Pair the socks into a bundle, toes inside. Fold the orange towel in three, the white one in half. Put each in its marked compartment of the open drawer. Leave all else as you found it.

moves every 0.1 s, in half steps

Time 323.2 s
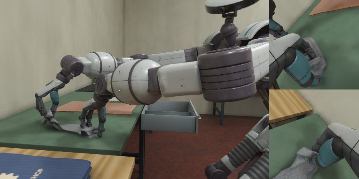C509 R402568494502600501403502477002t520544654i529565656m506567656e507514585 L458581479496600504573506432061t521483653i530401654m505401654e553509374

L496508504i500505500m500505500
L496508504t500495500i500505500m500505500
L496508504t500496500i500505500m500505500
L494508504t500496500i500505500m500505500
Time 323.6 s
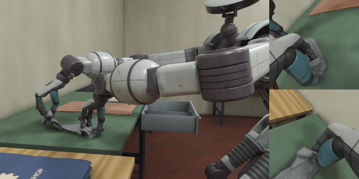C509 R402568494502600501403502477002t520544654i529565656m506567656e507514585 L457581480496600504573506432050t521478653i529408655m506408654e553509375

L494508504t500496500i500505500m500505500
L494508506t500496500i500505500m500505500
L496508506t500495500i500505500m500505500e498498502
L496508504t501495500i500505500m500505500
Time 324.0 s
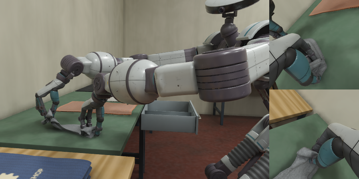C509 R402568494502600501403502477002t520544654i529565656m506567656e507514585 L456581481496600504573506432041t520476653i529414655m506414654e551509376

L496508504t501495500i500505500m500505500
L496508504t501495500i500505500m500505500
L494508504t501495500i500505500m500505500
L494508504t500495500i500505500m500505500
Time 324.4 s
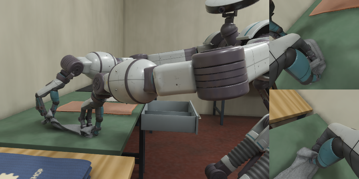C509 R402568494502600501403502477002t520544654i529565656m506567656e507514585 L455581481496600504573506432030t521471653i529420655m506420654e551509376

L496508506t500495500i500505500m500505500
L496508506t500494500i500505500m500505500
L494508504t501494500i500505500m500505500
L494508504t501494500i500505500m500505500
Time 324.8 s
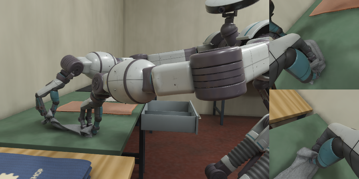C509 R402568494502600501403502477002t520544654i529565656m506567656e507514585 L454581482495600504573506432018t521465653i529427655m506426655e550509377

L496508504t500494500i500506500m500505500
L496508504t500494500i500506500m500505500
L496508504t500494500i500506500m500505500
L496508504t500494500i500507500m500505500
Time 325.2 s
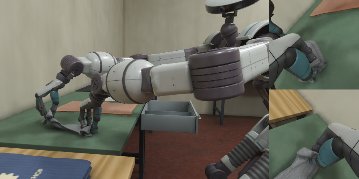C509 R402568494502600501403502477002t520544654i529565656m506567656e507514585 L453581483495600505573507432007t521460654i529433655m506432655e549509378

L496508504t500493499i500507499m500505500
L496508504t500497499m500506500
Lt501488497i500507498m500503499
Lt503475492i499515494m501506496
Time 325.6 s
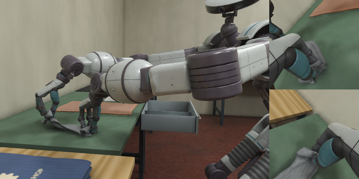C509 R402568494502600501403502477002t520544654i529565656m506567656e507514585 L452581484495600504573507432004t521461654i530437655m505437655e548509379

Lt504463486i499521490m501509494
L500506500t505461484i499524489m501511494
L500494498
L502478498i499524489
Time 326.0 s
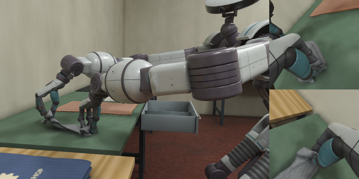C509 R402568494502600501403502477002t520544654i529565656m506567656e507514585 L452580484495600504573506432002t521459654i530436655m505437654e548509379

L504458498
L506446496e504474492
L504450496e504472492
L502464498e502482496
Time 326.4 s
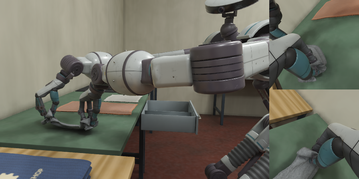C509 R402568494502600501403502477002t520544654i529565656m506567656e507514585 L453571483495600505573507432001t521458654i530436655m505437654e549505377

L500482500e502490496
hold
hold
hold
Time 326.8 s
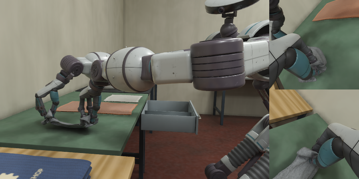C509 R402568494502600501403502477002t520544654i529565656m506567656e507514585 L453569483495600505573507432001t521458654i530436655m505437654e549504377

L502500500
hold
hold
hold
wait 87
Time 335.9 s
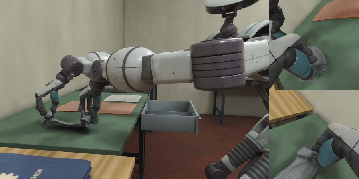C509 R402568494502600501403502477002t520544654i529565656m506567656e507514585 L453569483495600504573506432001t521458654i530436655m505437654e549504377

R500498500500500496500 L494496506504496504500
R500496498502500492500 L488490512508490508500
R498494498502500490500 L480486518512482514500
R498494498504500488500 L474486521514478518500
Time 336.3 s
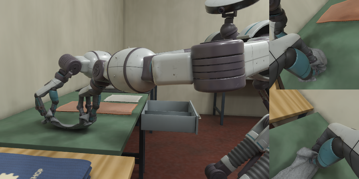C509 R402567494506600502403507477002t520544654i529565656m506567656e506513582 L450567485490599509577514437001t521458654i530436655m505437654e550505377

R496492500504500486500 L467494525514476520500
R498492500502500486500 L463502529514476522500
R498494500502500490500 L459516529514478522500
L459528527514478522500
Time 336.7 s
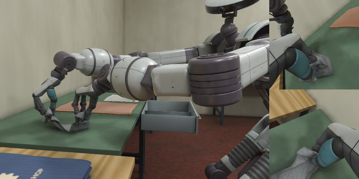C509 R402566494515599504404516477002t520544654i529565655m506567656e505510576 L442567491474595515583530453001t521458654i530436655m505437654e549514379

L459538523512480522500
R500500500 L462542521508484520500
L466538517506486518500t505463485e499570530
R500500500500500498500 L474532515506488516500
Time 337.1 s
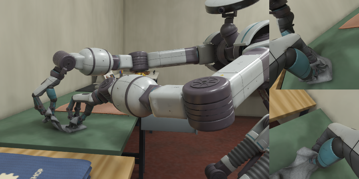C509 R402566494516599504404516477002t520544654i529565655m506567656e505510575 L434574496460590517583544465001t521458654i530436655m505437654e548530385

L486518508
L496508504
hold
hold
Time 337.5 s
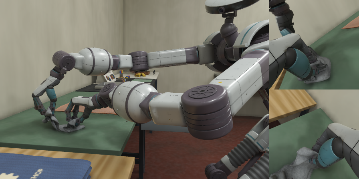C509 R402566494516599504404517477002t520544654i529565655m506567656e505510575 L432576497455588517582548469001t521457654i530435656m505437654e548534387

hold
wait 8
L488496504t504468488i498521491m501507496
L478492508t502488495i499499499m501493499
L476490509t501511499i499481500m501483500
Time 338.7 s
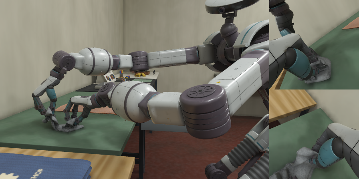C509 R402566494516599504404517477002t520544654i529565655m506567656e505510575 L430575498455588517582548469002t521456653i533435656m505434654e547534389

L482492510t500520500i499473500m501479500
L486494506t500524501i498478499m501482500
L490496502t500513500i498487498m500487500
Lt500504500i499496499
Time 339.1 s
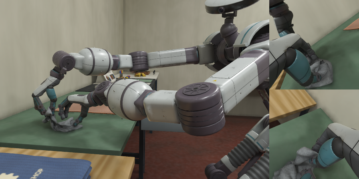C509 R402566494516599504404517477002t520544654i529565655m506567656e505510575 L426574499455588517582548469047t521477653i530409655m506410654e545533391

L500496500i500499500
L510482496500500498500
L520462490t500499500e502466480
L530440483498502496500e507448468
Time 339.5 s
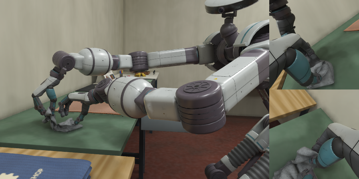C509 R402566494516599504404517477002t520544654i529565655m506567656e505510575 L428571498456588517582547469049t521477653i530408655m506407654e545530389

L537428473496504492500
L537434453494504486500
L534446431492504482500
L528462411492504478500e535422447
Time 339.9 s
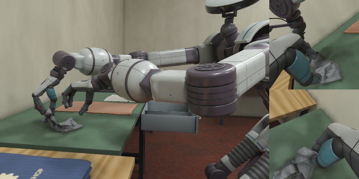C509 R402566494516599504404517477002t520544654i529565655m506567656e505510575 L436558489464592515585539465048t521476653i530408655m506407654e549517380

R502498500500502502500 L526474399493504476500e541424447
R516490502500506506500 L522480394491504476500
R532482507498512510500 L522482394491506476500
R552470509496518516500e508496582 L522480396491506476500
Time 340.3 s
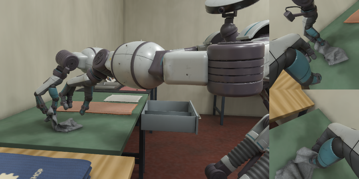C509 R405564494512599503403513481002t520544654i529565655m506567656e506510581 L441553467479597510589523460048t521476653i530408655m506407654e558504370

R566464513496524522500e512492590 L522482394491504476500
R574466510497526524500 L522482400488504478500
R574476506499528524500 L520484406490504480500
R570494500501530524500 L514488426492504484500
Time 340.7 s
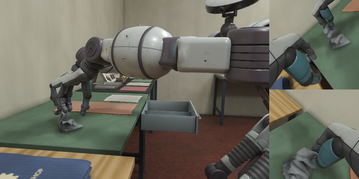C509 R419557497495600500400495500001t520544654i529565655m506567656e508510597 L447550447494600503590507456048t521476653i530408655m506407654e565498364

R564510497501530524500e506512514 L509492444494502488500e508484490
R560526491504530522500e500516494 L505496472496500492500
R554536489506530520500 L500498490498500496500
R548546483508528520500
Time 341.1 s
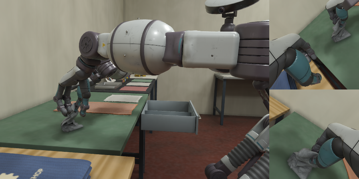C509 R431561496478598504405478521001t519544654i529565655m506567656e509514598 L448549439500600501589500455048t521476653i530408655m506407654e567496363

R542548481508526518500
R534542483508522514500
R526530487506516510500e497516464
R514518494504508506500
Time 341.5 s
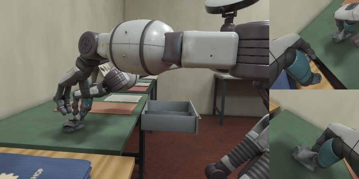C509 R438569493469594512412467534001t519545654i529565655m506567656e509520591 L448549439500600500589500455048t521476653i530408655m506407654e566496363

R504506498502504502500
hold
hold
hold
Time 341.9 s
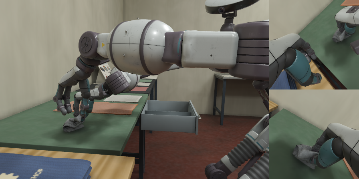C509 R438570493468594513413466535001t519545654i529565655m506567656e509520589 L448549439500600500589500455048t521476653i530408655m506407654e566496363

hold
hold
R510500496t506531488i500479491m501490494
R518500492t503509496i501500498m500506498
R522500490t502483500i500521501m500520500
